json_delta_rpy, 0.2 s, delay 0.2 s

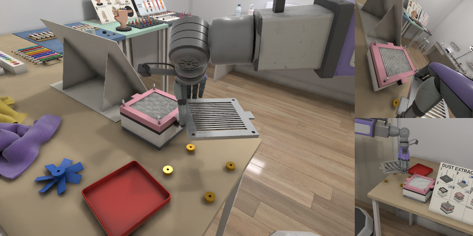R 612 91 907, -6 -5 -100, 48 -88 1, 92, tips 18 -14 121, 21 92 122, 4 94 124, -12 97 120, -28 89 104. Base. Camera 391 517 1216, 40 -71 -58, -85 -52 5

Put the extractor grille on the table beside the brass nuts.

{"arm": {"position": {"x": -3.0, "y": -0.8, "z": -3.4}, "rotation": {"roll": 0.0, "pitch": 0.0, "yaw": -7.6}, "grip": 0.83}}
